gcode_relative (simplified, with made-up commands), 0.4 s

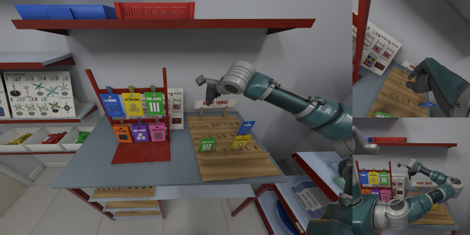R 593 -242 336, 23 3 -97, 96 -15 22, 0, tips 15 37 125, 16 58 126, 7 43 74, -10 40 66, -21 39 59. Base. Camera 138 -18 626, 77 -12 -62, -16 -99 0

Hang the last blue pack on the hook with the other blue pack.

G91 G1 X8.8 Y-95.7 Z-35.4 A-1.7 B0.1 C-0.3 S0.0
